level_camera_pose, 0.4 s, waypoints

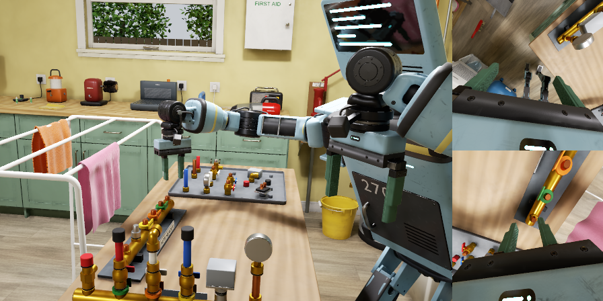R -157 407 1242, 3 100 -6, -86 0 -50, 40. L 224 233 611, 0 100 0, -50 0 87, 110. Base. Camera 556, 1 25 97, 100 -4 0
R461602561503600494414500450040 L556558403500600500450500587110 B500500500

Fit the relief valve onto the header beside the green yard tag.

R467601585501599490400500491040
